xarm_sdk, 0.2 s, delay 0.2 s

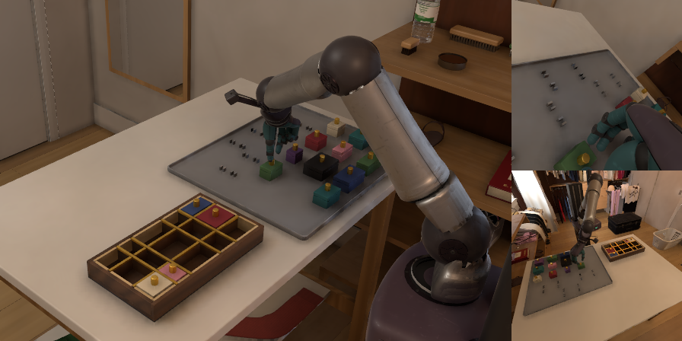R 553 -255 74, 0 0 -100, 24 -97 0, 27, tips 15 26 125, 24 67 125, 6 68 126, -10 40 66, -21 39 59. Base. Camera -55 990 880, 39 -75 -53, -87 -50 6
arm.set_servo_cartesian([553.2, -254.7, 73.8, -180.0, -0.2, 14.1])
arm.set_gripper_position(235)
arm.move_thumb(14.9, 25.9, 124.6)
arm.move_index(23.8, 67.3, 125.2)
arm.move_middle(6.0, 67.5, 125.5)
arm.move_ring(-10.0, 40.0, 65.9)
arm.move_little(-21.0, 39.4, 59.4)
base.move(0.0, 0.0, 0.0)

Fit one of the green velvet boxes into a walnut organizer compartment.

arm.set_servo_cartesian([554.3, -254.8, 60.6, -180.1, -0.3, 14.2])
arm.set_gripper_position(132)
arm.move_thumb(14.9, 31.9, 124.6)
arm.move_index(23.8, 62.3, 125.2)
arm.move_middle(6.0, 61.5, 125.6)
arm.move_ring(-10.1, 40.2, 65.5)
arm.move_little(-20.7, 39.5, 59.4)
base.move(0.1, 0.0, 0.0)
